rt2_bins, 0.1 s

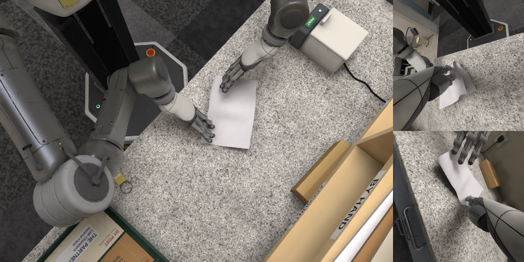R 413 -92 15, -5 -36 -93, 89 42 -20, 38, tips 30 105 101, 29 155 104, 5 163 114, -19 157 105. L 527 155 96, 53 -1 -85, 62 69 37, 39, tips 30 -105 101, 29 -155 105, 5 -165 111, -19 -156 105. Camera 623 -233 953, -15 17 -97, 75 66 -1

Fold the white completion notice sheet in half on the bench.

0 128 128 128 128 128 128 161 128 128 128 128 128 128 128 128 128 128 128 128 127 128 125 128 128 128 159 128 128 128 128 128 128 128 128 128 128 128 128
